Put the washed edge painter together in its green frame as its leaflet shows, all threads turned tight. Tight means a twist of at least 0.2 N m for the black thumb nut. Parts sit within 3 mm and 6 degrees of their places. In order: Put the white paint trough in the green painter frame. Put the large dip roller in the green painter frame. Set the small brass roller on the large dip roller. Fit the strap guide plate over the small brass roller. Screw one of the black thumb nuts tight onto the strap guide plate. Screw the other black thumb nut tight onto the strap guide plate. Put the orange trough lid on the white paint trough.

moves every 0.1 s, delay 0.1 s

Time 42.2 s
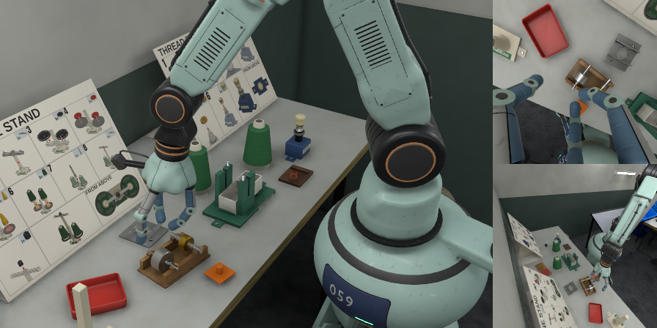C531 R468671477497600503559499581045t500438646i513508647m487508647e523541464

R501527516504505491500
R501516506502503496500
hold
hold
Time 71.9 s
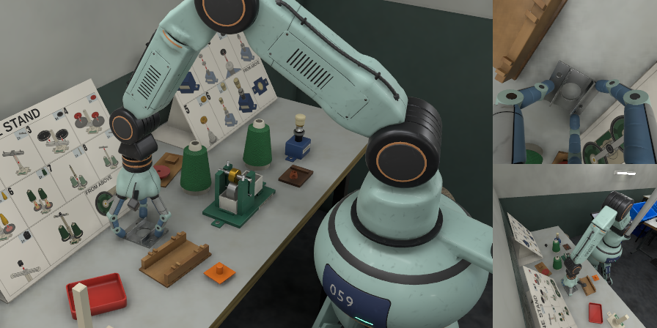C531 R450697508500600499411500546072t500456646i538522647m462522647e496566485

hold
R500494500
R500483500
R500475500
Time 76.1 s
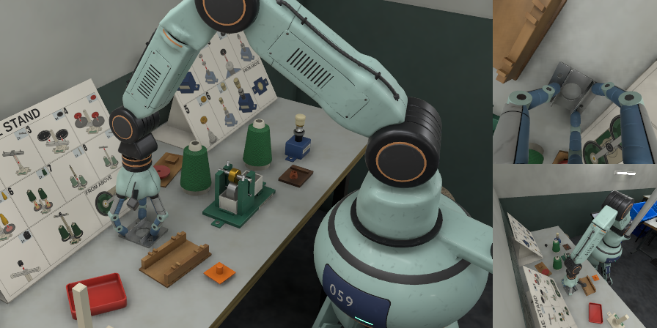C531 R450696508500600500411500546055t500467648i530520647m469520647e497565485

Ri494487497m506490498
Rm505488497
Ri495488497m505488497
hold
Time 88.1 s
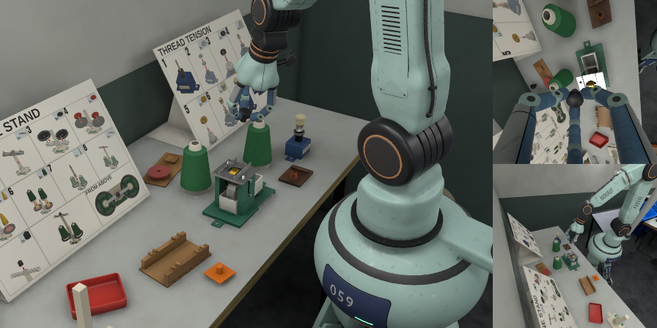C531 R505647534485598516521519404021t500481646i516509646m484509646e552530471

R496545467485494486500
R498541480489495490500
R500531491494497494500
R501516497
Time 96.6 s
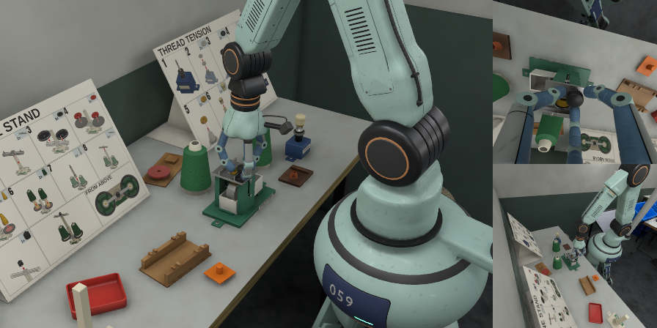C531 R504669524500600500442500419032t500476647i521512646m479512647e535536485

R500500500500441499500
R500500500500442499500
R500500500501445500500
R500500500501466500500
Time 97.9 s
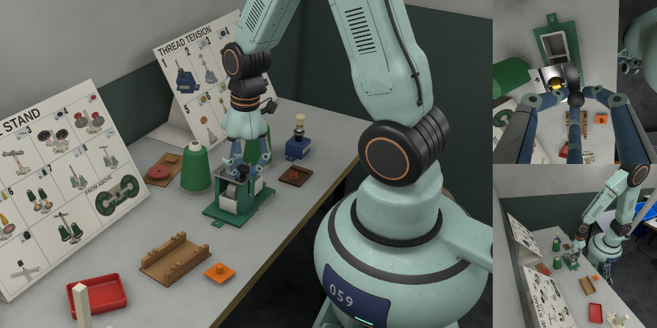C531 R504669524501600500526500404024t500482648i519511648m483510647e535536485

R500500500500556500500t500507496i489495495m509495495
R500500500500558501500t500508496i488495494m509494495
R500500499500558501500t500509496i488495494m510494495
R500499499499558500500i487495494
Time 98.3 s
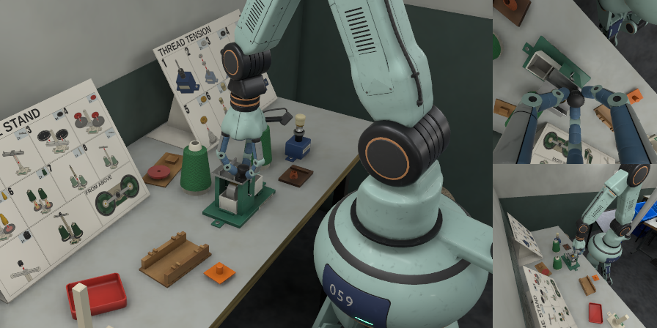C531 R504670524500600501447501415022t500482646i518509647m484509646e535536485

R499499500499559500500i488495495
R499499500500559501500
R499499499500559501500
R499499499499559501500
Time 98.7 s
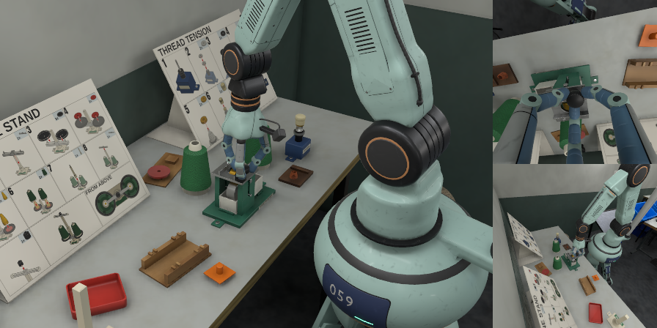C531 R504670524500600501401501487022t500482647i518509646m484508646e535536485

R499499500499559500500
R499499500500558500500
R498499500500559500500
R498499500500558501500
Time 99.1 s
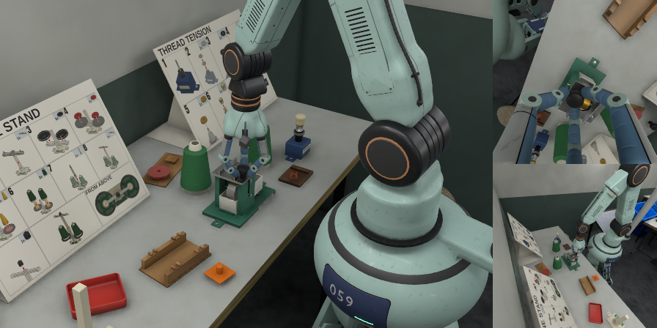C531 R505670524501600500427501568021t500482647i517509646m483508646e534536485

R498499500500558501500
R498499500500558501500
R498499501500559501500
R499499501500559501500i491494495m512496495
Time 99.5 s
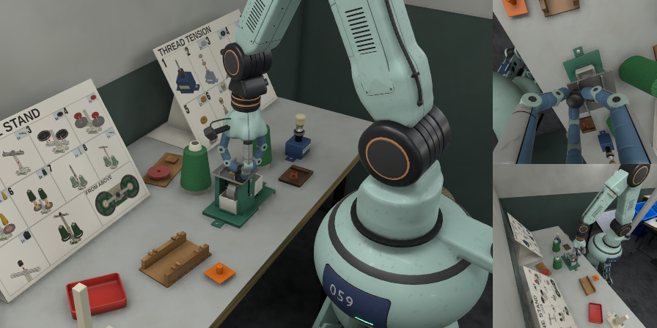C531 R504670523501600500506500600022t500482647i516510646m483508646e535536485

R499499501500558500500
R499499501500558500500
R499499501500559501500
R499499501500559501500
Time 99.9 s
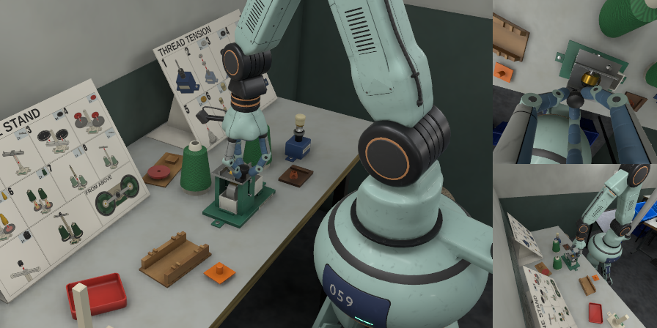C531 R504670523501600500580499560022t500482646i517510646m483509646e535536485

R499499501500559500500
R499499501500558500500
R500499501500558500500
R500499501500554500500
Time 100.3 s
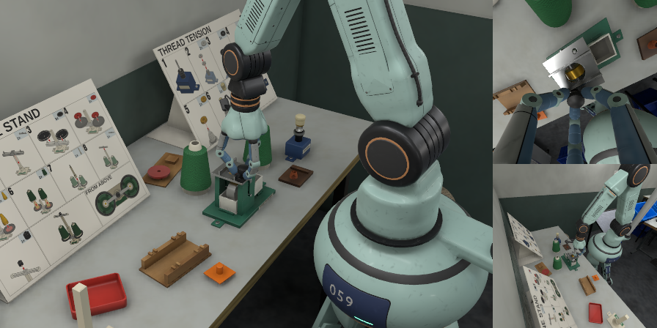C531 R504670523501600500597499475022t500483646i517510647m484510646e534536485

R500499501500534500500
hold
R500499500500502500500t500507497i491494496m509495496
Ri490494495m510494495
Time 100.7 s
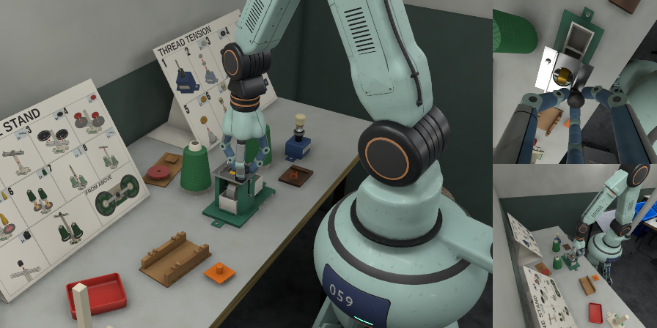C531 R504670524501600500579499439022t500483646i518510647m484510646e534536485

Rt500506497i492495496m508495496
Rt500502499i497498499m503498499
R500499500500495500500t500499500i501501500m499501500
R501499500500475500500t500497500i503502500m497502500
R501500500500454500500t500495500i504502500m496503500
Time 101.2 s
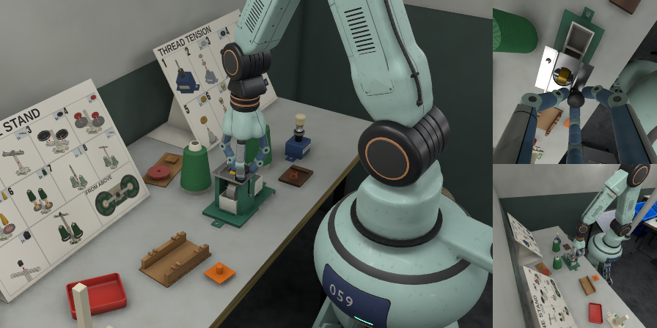C531 R504669524501600500583499445024t500481647i519511647m482510647e535536485

R500501500500444500500t500496500
R500501500500442500500t500497500i501501500m498501500
R500500500500442500500t500498500
R501500500501442500500
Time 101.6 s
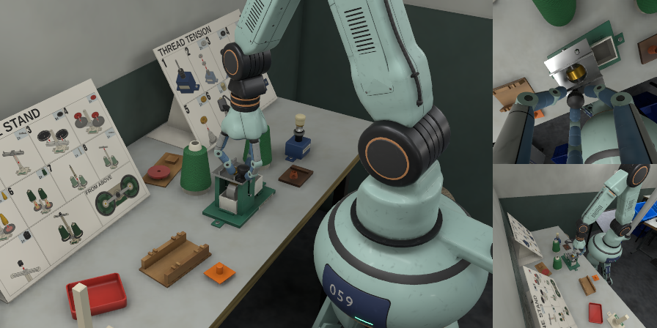C531 R504670524501600500597499525032t500477647i521514647m479512647e534536485

R500500500501442500500i502497500
R500500500500441500500
R500500500500441500500
R500500500500441500500
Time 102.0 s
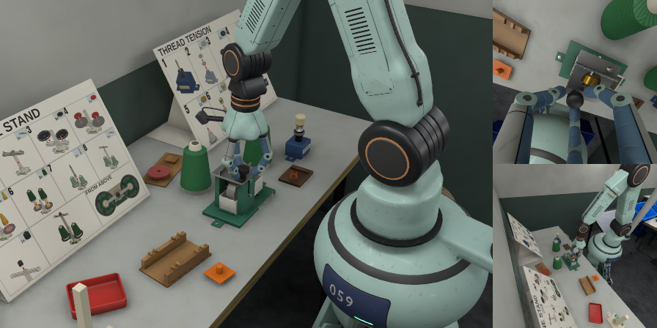C531 R504670524500600500543500590033t500476647i521512647m479512647e535536485

R500500500500442500500
R500500500500442500500
R500500500500441500500
R500500500500441500500
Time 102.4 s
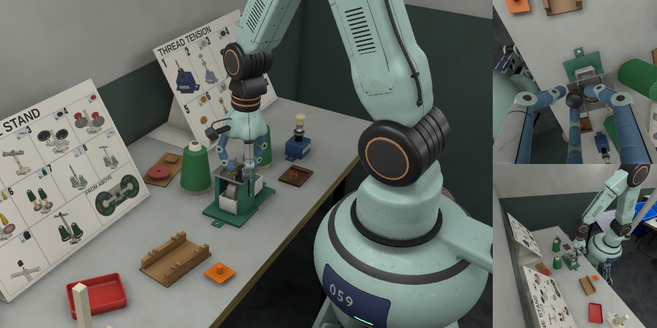C531 R504670524500600500458500591033t500476647i522512647m479512647e535536485

R500500500501441500500
R500500500501441500500
R500499500500441499500
R500499500500442499500
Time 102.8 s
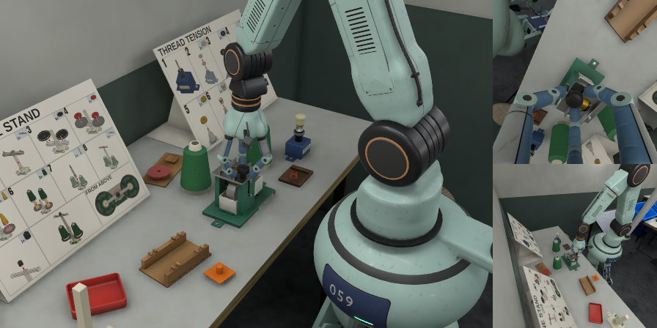C531 R504669524500600500403500525033t500476647i522512647m479512647e535536485

R500500500501442500500
R500500500501441500500
R501500500500441500500
R500500500500442500500
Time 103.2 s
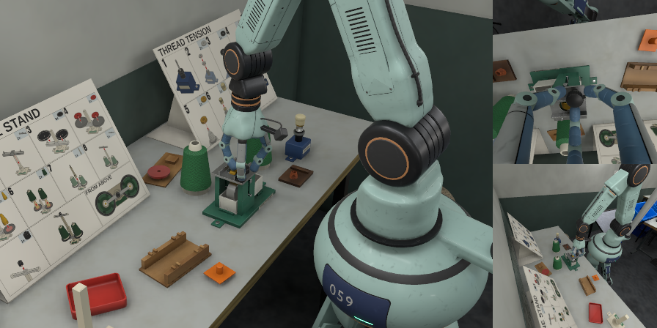C531 R504669524500600500419500442033t500476647i522512647m479512647e535536485

R500500500501441500500
R500500500501442500500
R500500500500441500500
R500500500500446499500
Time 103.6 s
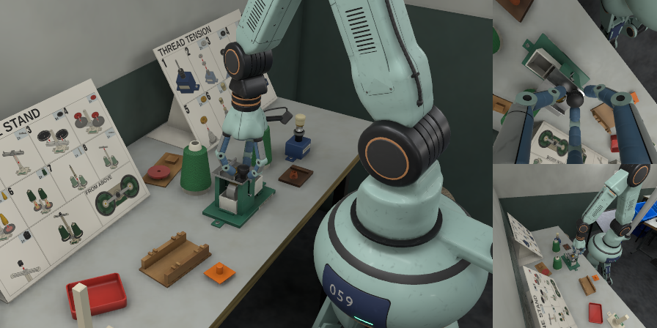C531 R504669524500600500494500400033t500476647i522512647m479512647e535536485

R500500500501466500500
hold
hold
hold
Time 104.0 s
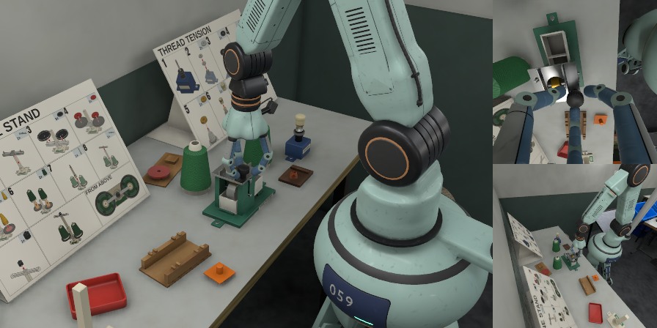C531 R504669524500600500534500406033t500476647i522512647m479512647e535536485

Rt500505500i495498500m504498500
hold
Rt500505500i495498500m504498500
R501500500500505500500t500505500i495497500m504497500
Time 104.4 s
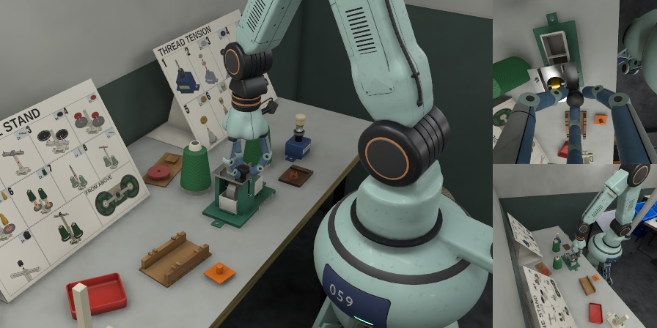C531 R504669524500600500534500406025t500480647i518511647m482510647e535536485

R501500500499525500500t500502499i498498499m502499499
R500500500499547500500t500505498i494496497m506496497
R500500500500557500500t500508496i490495494m510494494
R500500500500558500500t500509496i488495494m511492494
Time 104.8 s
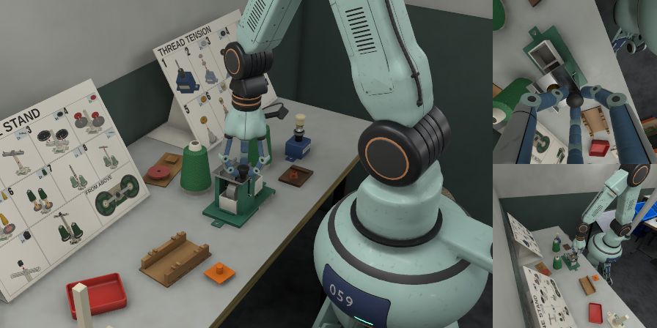C531 R505669524500600500476500403022t500481647i517508647m483511646e535536485

R500500500499558500500i488496494
R500499500499558500500i489497495
R500499500500558500500m510492495
R500499500500559500500i488497495
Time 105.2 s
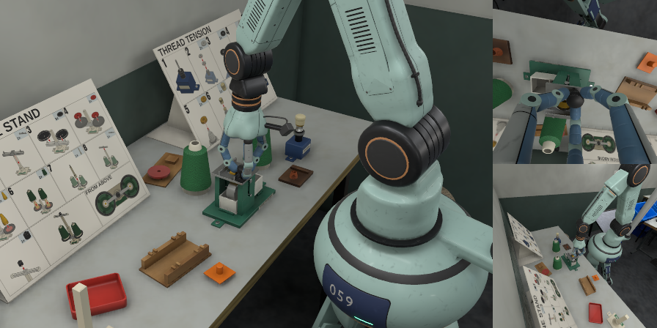C531 R505669524500600500410501455022t500482646i517509646m484511646e535536485

R500499500499559500500
R500499500499559500500
R500499501500559500500
R500499501500559500500
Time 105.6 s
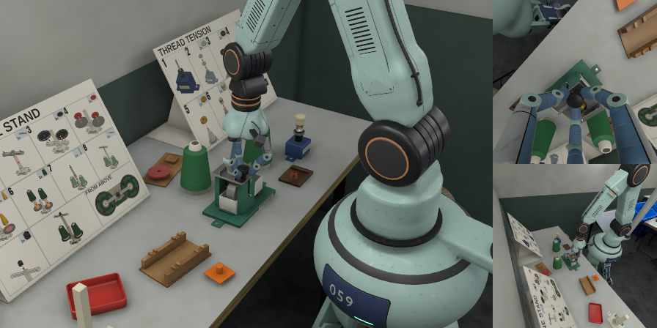C531 R505669524501600500409501541022t500482646i517509646m484510646e535536485

R500499500500559501500
R500499501500559501500
R500499501500558500500i488497495m509491495
R500499500499559500500
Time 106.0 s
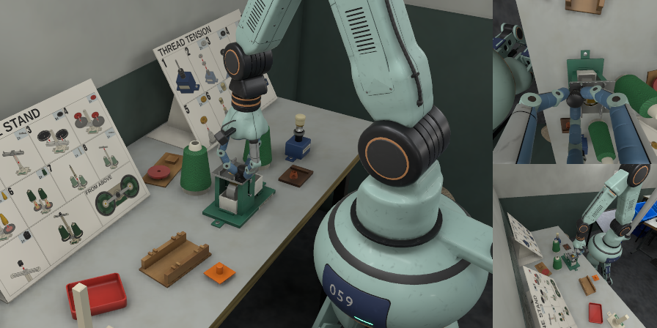C531 R504669524501600500474500596021t500482646i517509646m484510646e535536485

R500499500499559500500
R501499500500558500500
R501499500500558500500
R501499500500558500500
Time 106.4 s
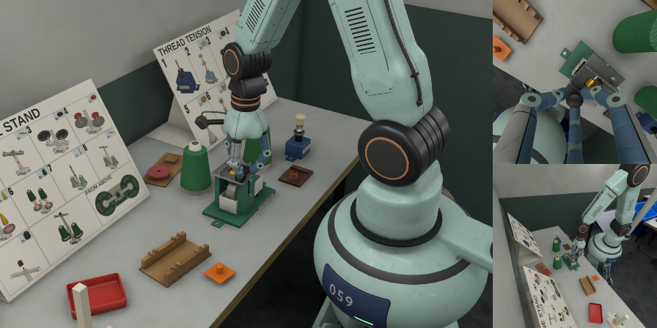C531 R504669524501600500557500582021t500481646i516509646m483510646e535536485

R501499500500559500500
R501499500500559500500
R500499500500558500500
R500499500500559500500
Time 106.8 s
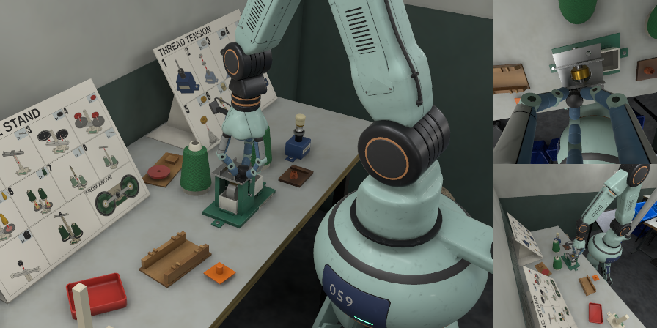C531 R504669524501600500600499508021t500481646i516509646m483509646e535536485

R500499499500559500500
R500499499500555500500
R500499500500533500500
R500499500500513500500
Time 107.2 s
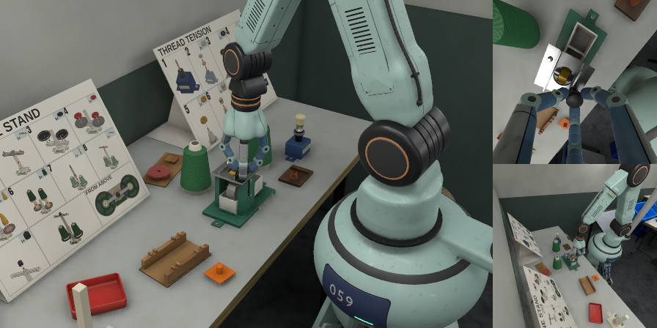C531 R504669524501600500580499440021t500481646i516509646m483509646e535536485

hold
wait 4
R500498499
hold
hold
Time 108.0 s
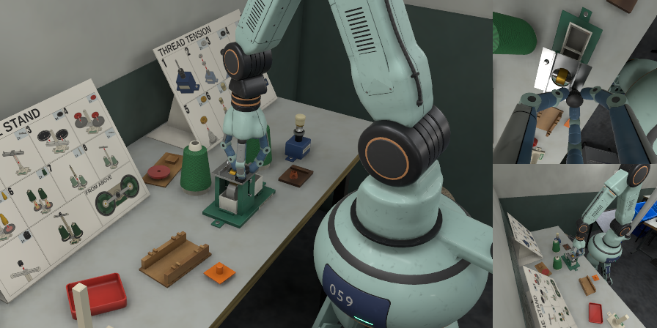C531 R504669524501600500578499438022t500481646i516510646m483509646e535536485

Rt500506497i492498497m507494496
R500499500500495500500t500502499i497499499m503498499
R500499500500475500500t500499500i501501500m499501500
R500499500500454500500t500497500i503501500m497502500
R500499500500444500500t500496500i504502500m497502500
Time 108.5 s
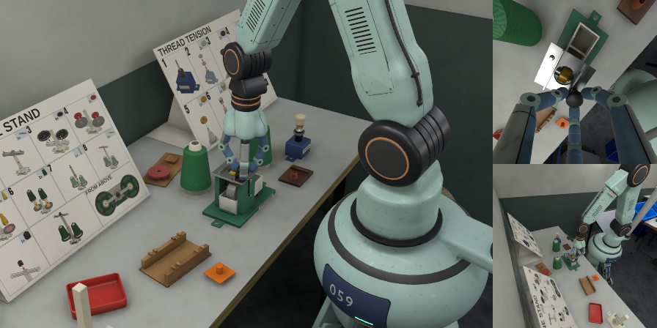C531 R504669524501600500595499469026t500479647i517511647m481510647e535536485

R500500500500442500500
R500500500500442500500m498501500
R500500500500441500500t500499500i502501500m499501500
R500500500500441500500i501500500
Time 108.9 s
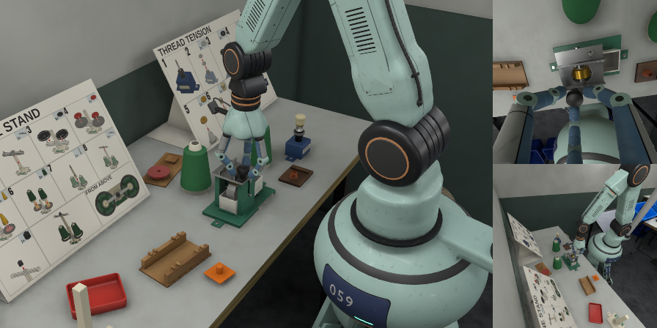C531 R504669524501600500585499553032t500476647i520512647m479512647e535536485

R500500500500441500500
R500500500500442500500
R500500500500441500500
R500500500500441500500
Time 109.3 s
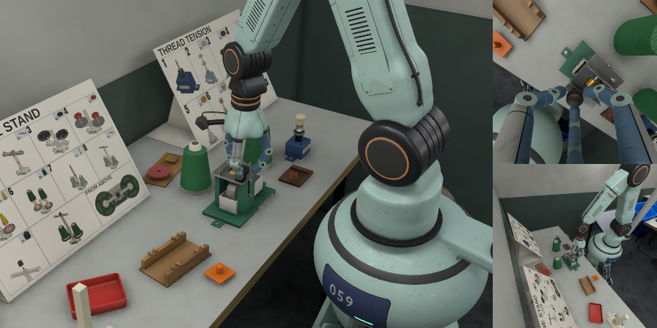C531 R504669524501600500512500599032t500476647i521512647m479512647e535536485

R500500500500442500500
R500500500500441500500
R500500500500441500500
R500500500500441500500
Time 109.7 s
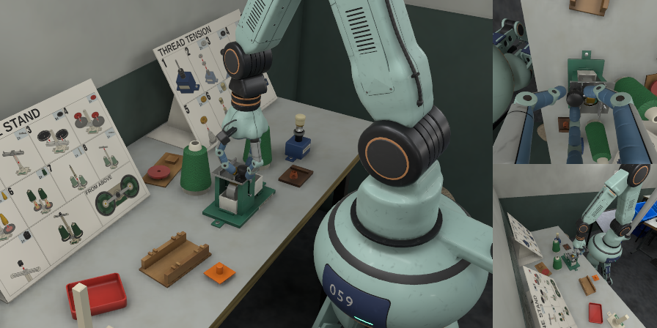C531 R504669524501600500430500572032t500476647i521512647m479512647e535536485

R500500500500442500500
R500500500500442499500
R500500500500442499500
R500500500500442500500
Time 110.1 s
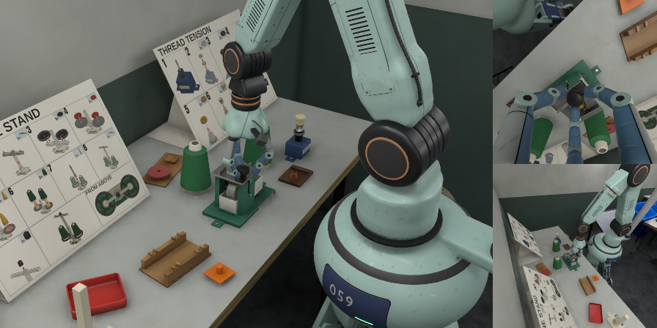C531 R505669524501600500400501493032t500476647i521512647m479512647e535536485

R500499500500441500500
R500499500500441500500
R500500500500441500500
R500500500500441500500
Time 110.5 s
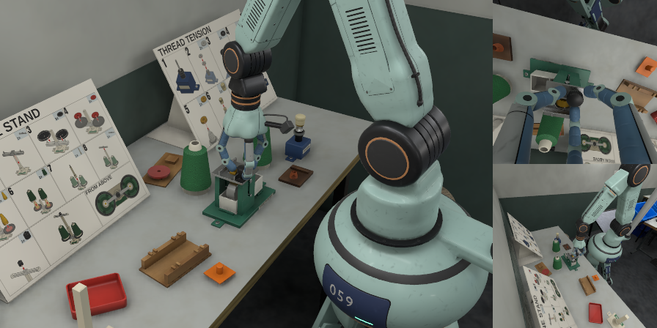C531 R505669524501600500442500419032t500476647i521512647m479512647e535536485

R500500500500441500500
R500500500500441500500
R500500500500445500500
R500500500500465500500
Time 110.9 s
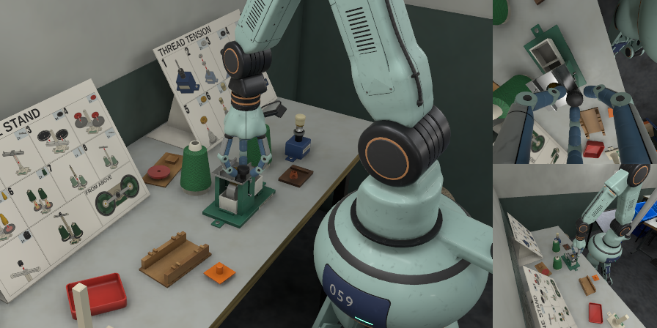C531 R505669524501600500524499403032t500476647i521512647m479512647e535536485

hold
hold
R500500500500500501500
hold
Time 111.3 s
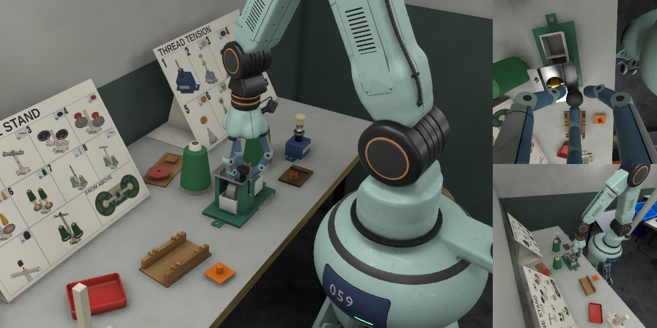C531 R505669524501600500534499406032t500476647i521512647m479512647e535536485

hold
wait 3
R500501500
hold
hold
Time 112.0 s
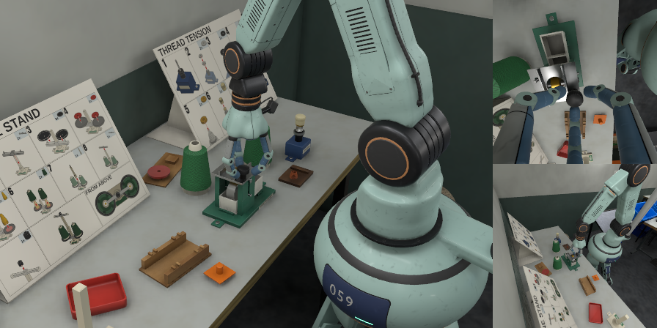C531 R504669524501600500534499406032t500476647i521512647m479512647e535536485

hold
Rt500505500i496497500m505497500
hold
R500500500500501500500t500505500i495497500
R500500500500505500500t500505500i495497500m505497500
R500500500500525499500t500502499i498499499m503499499
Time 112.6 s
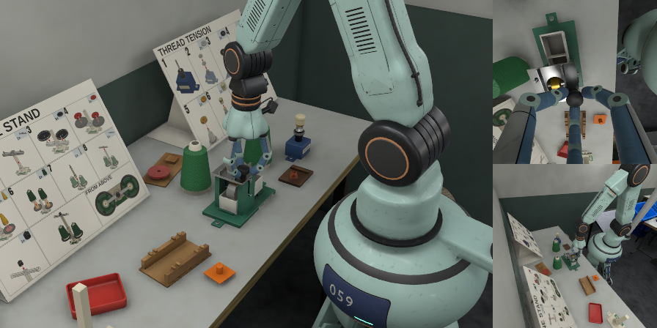C531 R504669524501600500533499406024t500480647i517510647m482510647e535536485

R500500500500546499500t500505498i494497497m507496497
R500500500500557500500t500508496i490495494m511493494
R501500500500559500500t500509496i488494494m512492493
R501500500500559500500m511492494
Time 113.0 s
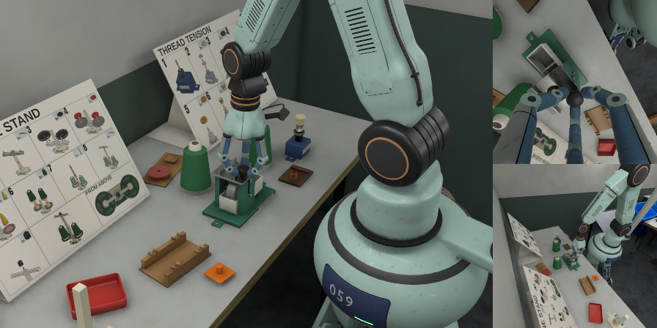C531 R504669524501600500466500406022t500481647i517509646m484510647e535536485

R500500500500559500500i489495495
R500499500500558500500
R500499500500559500500
R500500500500559500500
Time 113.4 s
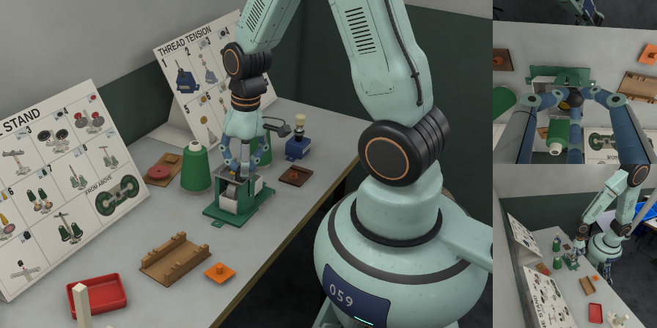C531 R504669524501600500406501466021t500481646i516509646m484510647e535536485

R501499500500559500500
R501499500500558500500
R500500500500558500500
R500499500500558500500
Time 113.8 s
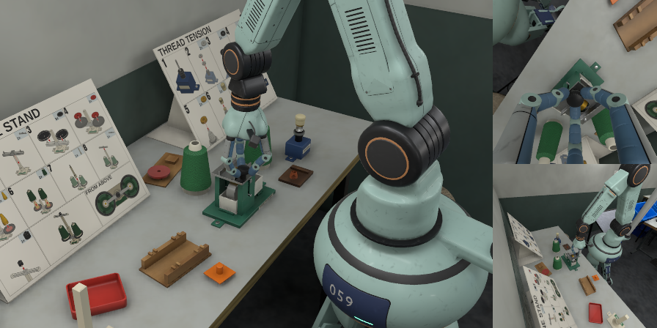C531 R504669524501600500414501551021t500482646i516509646m484510647e535536485

R501499501500558500500
R501499501500558501500
R501499500500558501500
R501499500500559500500
